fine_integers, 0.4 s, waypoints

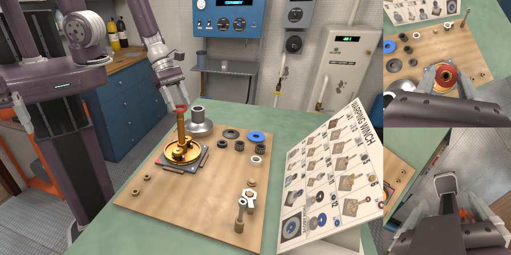R 344 -67 292, 0 0 -100, 0 -100 0, 94. L 327 390 234, 57 9 -82, 16 -99 0, 49. Base. Camera 910 112 548, -74 41 -53, 50 87 -3
34379,-6693,29236,31400,3,-27,9400,32727,38991,23381,-29459,-2324,-9288,4928,0,0,0

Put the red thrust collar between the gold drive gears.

34329,-6760,29220,31411,2,-17,9400,32633,39095,15358,-29446,-2322,-9292,3948,4,3,-3
